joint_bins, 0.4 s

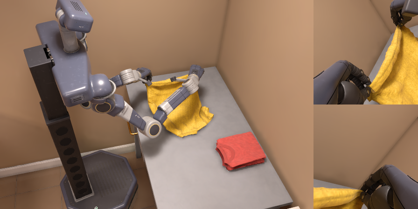R joints 15 45 -36 64 71 -43 -47, 678 -13 972, 39 43 -82, 55 60 58, 0, tips 17 46 121, 19 59 126, 4 55 125, -12 51 122, -28 53 110. L joints -88 26 41 108 -73 -99 51, 407 45 971, 23 17 -96, -77 -57 -29, 0, tips 16 -48 120, 23 -58 126, 4 -54 124, -13 -51 121, -28 -52 109. Torso joints 599. Base. Camera -117 -1156 2180, 30 62 -73, 90 -43 0

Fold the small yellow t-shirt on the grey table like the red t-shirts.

106 136 123 101 116 141 137 0 128 128 128 128 128 128 128 128 128 128 128 128 128 128 128 133 104 143 133 155 134 140 0 128 128 128 128 128 128 128 128 128 128 128 128 128 128 128 128 128 128 128
